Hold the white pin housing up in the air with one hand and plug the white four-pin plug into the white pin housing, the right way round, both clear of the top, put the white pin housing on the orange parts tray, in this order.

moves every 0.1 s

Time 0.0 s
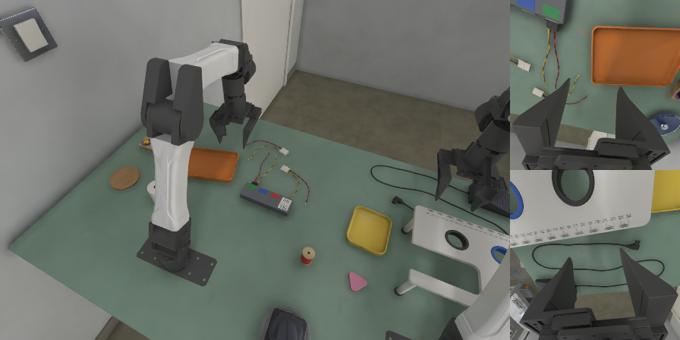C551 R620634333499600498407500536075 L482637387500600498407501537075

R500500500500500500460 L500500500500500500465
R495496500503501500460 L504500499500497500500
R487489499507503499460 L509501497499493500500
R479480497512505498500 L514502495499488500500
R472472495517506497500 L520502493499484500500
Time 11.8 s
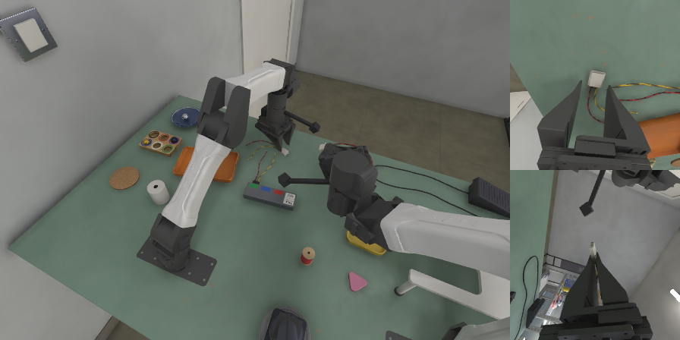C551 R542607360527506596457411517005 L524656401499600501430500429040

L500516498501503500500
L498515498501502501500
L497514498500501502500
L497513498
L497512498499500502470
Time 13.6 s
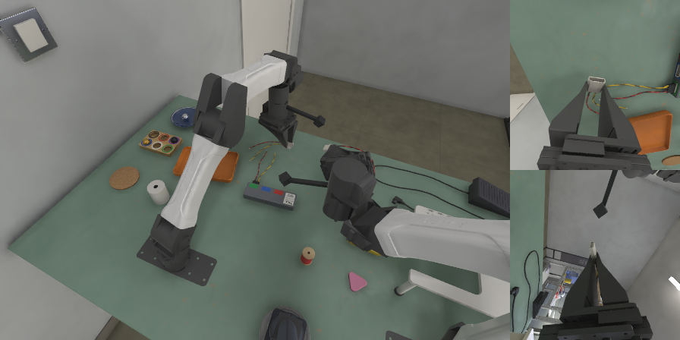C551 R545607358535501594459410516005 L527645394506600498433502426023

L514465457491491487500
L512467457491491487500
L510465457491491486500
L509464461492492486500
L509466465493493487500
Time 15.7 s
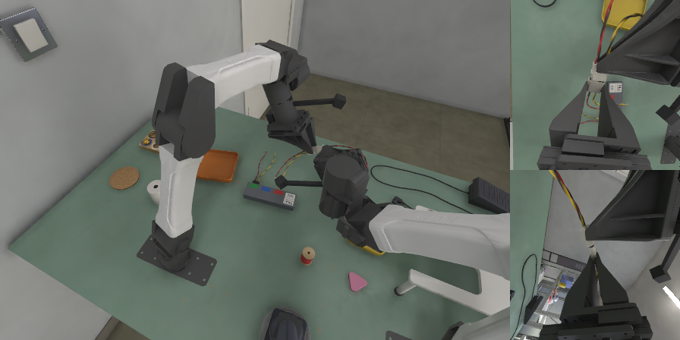C551 R541610360530503595453413518005 L538621365537591481449503414023

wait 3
R499504502499499499500 L503493497500500498500
R499509502498498497500 L505489495499501496500
R499514501496497496500 L506487492498502495500
R500519501494498494500 L507484488497503494500
R497520500494500490500 L508483488
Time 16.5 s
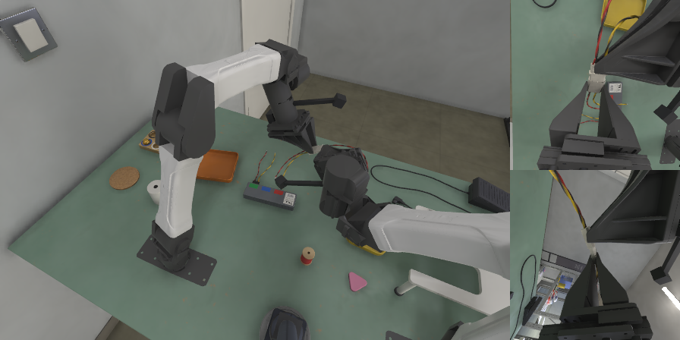C551 R541610361530503595452414517005 L538620364537591481449503414023

R493519499494501486500 L509482488497503493500
R489520499494502484500 L511483489498503492500
R486520499494501483500 L512483489498503492500
R486520499 L512483489
R486520499
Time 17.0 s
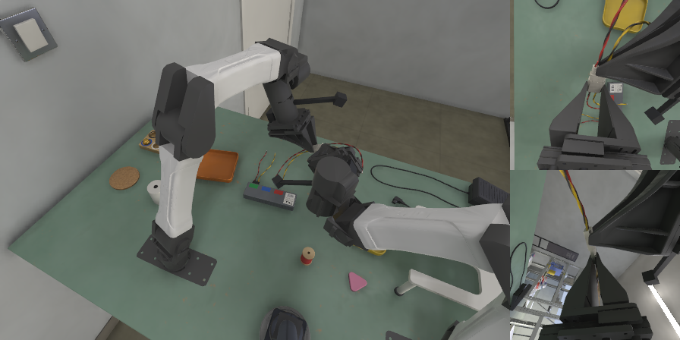C551 R540610361538498592443421522005 L539619365537591482449504414023

R487520499494494493500 L512482489498503491500
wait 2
R487519499
R485521499493492493500 L513480488497503490500
R478530499491488491500 L520471483497505485500
R470542498488483487500 L528460477496507479500
R463555496484479484500 L534448471494509473500
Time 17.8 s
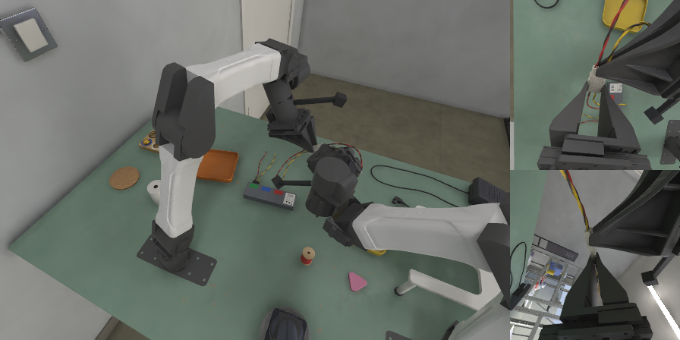C551 R540610361537498593441422522005 L539619365538591481449504414023

R457568494480475482500 L540436466493511468500
R452581490476471479500 L545424459492514462500
R448593486473468476500 L549411452491517456500
R443605480469464473500 L552398444489519451500
R438618474465460471500 L555385437487522446500
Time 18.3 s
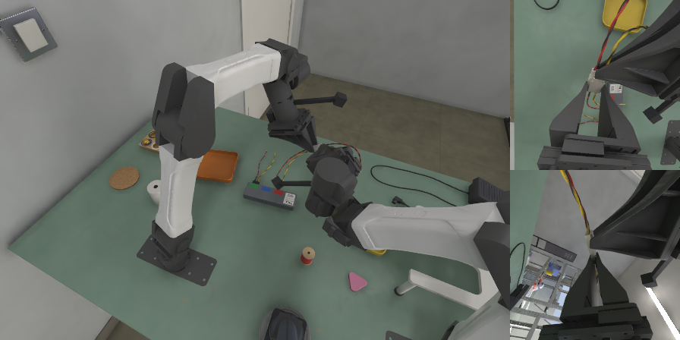C551 R538612361535499594440423521005 L540618364540590481449505414023

R434630468460456468500 L557372429486526440500
R433636462458454467500 L557364425485528437500
R438623466462458470500 L554376432487525442500
R444609473467463473500 L550391441489521449500
R449594479472467476500 L547405449490518455500
R454582484476471478500 L543419456492515461500
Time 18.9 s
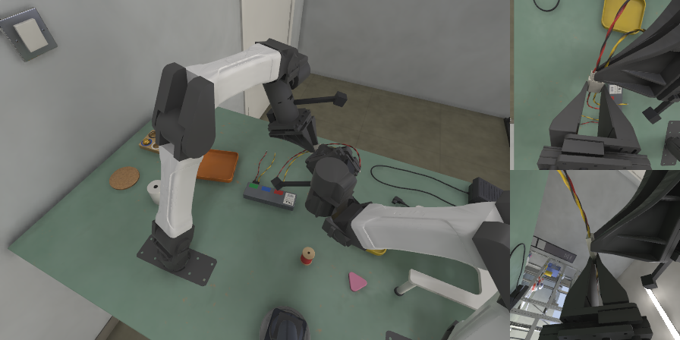C551 R538612361535499594440423521005 L540618364540590481449505414023

R460569488479476481500 L537432464493512467500
R467555492483480485500 L531446472494509473500
R474542495487485488500 L525460479496507480500
R482529498491489492500 L517472485497504486500
R490516500495494495500 L509485492498502493500
R498503501499498499500 L499497498500500499500
R506491502503503503500 L489508503501498506500
R512481502506506507500 L480516508502497511500
R512479502506506508500 L479518506502497512500
R510481502506505507500 L482516506502498511500
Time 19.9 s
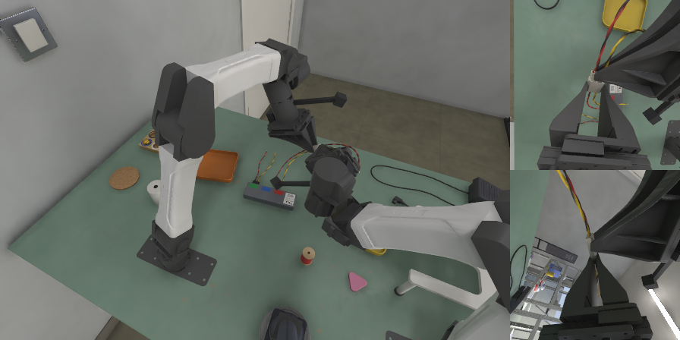C551 R540610362538497592442421522005 L538620365536591482450503414023

R503490501503502503500 L491507502501499505500
R498498501501499501500 L499499498500501500500
R497499501500498500500 L501499497499501500500
R499499501 L499499498
R499499501
L499499499
R500499502500500500517
R499499501
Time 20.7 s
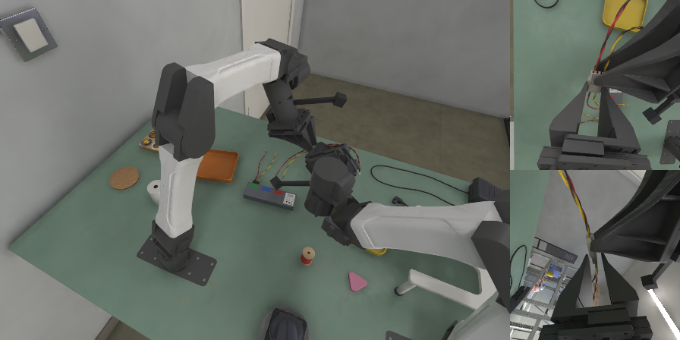C551 R540611362537498593442422521020 L538620365537591482449503414023

hold
hold
R499499499
R496498489
R497497479 L498500500
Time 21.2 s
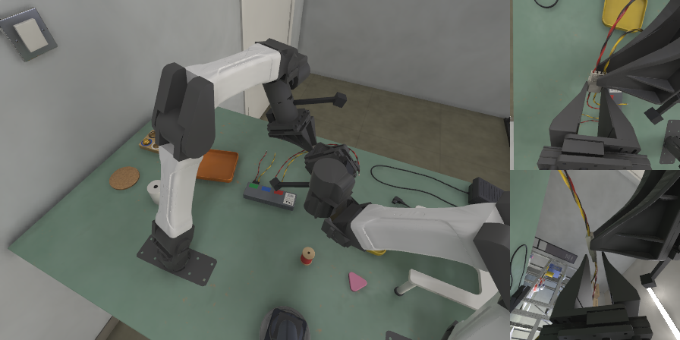C551 R538610359537498593441422521022 L538620365537591482449503414023

R511497474499500499500 L491505506501500501500
R530496477498500499500 L481511512503499503500
R543494481 L463516519506498508500
R548492486 L449516522508497512500
R544493490 L444514522509498514500
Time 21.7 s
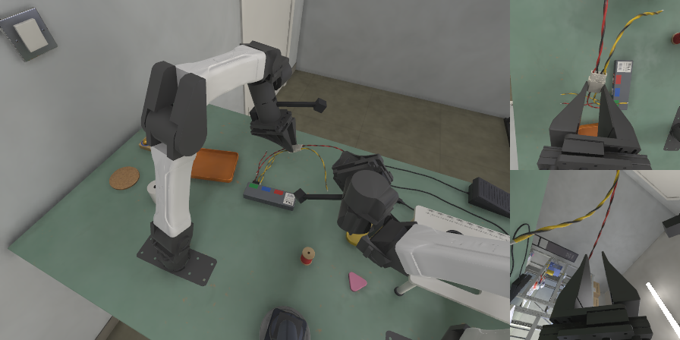C551 R555607350537499593441422522022 L523626373526596490451504413023

R537493491501500500500 L443513520509498514500
R526494493 L442511518508499514500
R518496495 L441510515507499515500
R510498498 L441507514507499515500
L441505512507499515500
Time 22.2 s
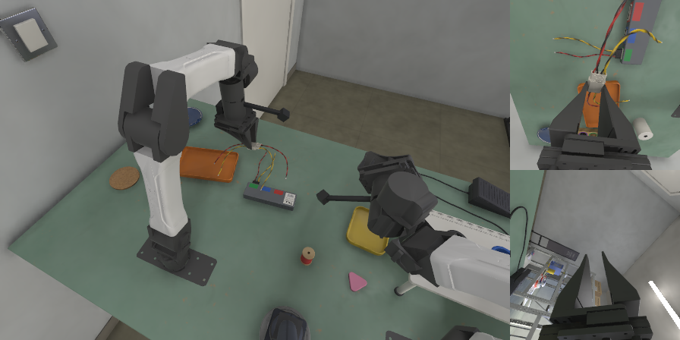C551 R565604348537498593441422522022 L494632381500600503452503412023

L439503510506499515500
L438502506505499515500
L438501504505498515500
L442503502504498514500
L455521501502499511500
